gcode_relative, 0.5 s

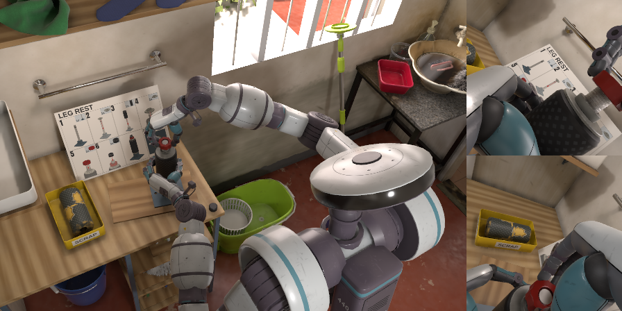R 724 151 1118, 0 0 -100, 51 86 0, 38, tips 22 27 153, 30 85 154, 6 86 155. L 728 150 995, 83 -54 -15, -55 -84 1, 70, tips 28 -10 153, 32 -100 155, 7 -102 154. Base. Camera -284 595 2348, 52 -39 -76, -52 -85 8

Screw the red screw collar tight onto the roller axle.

T1 G91 G1 X1.0 Y0.4 Z-9.9 A0.0 B0.0 C0.0 S23.1
T1 M100 (thumb) -1.7 -0.6 -0.1
T2 G91 G1 X0.0 Y0.0 Z0.0 A0.0 B0.0 C0.0 S55.4
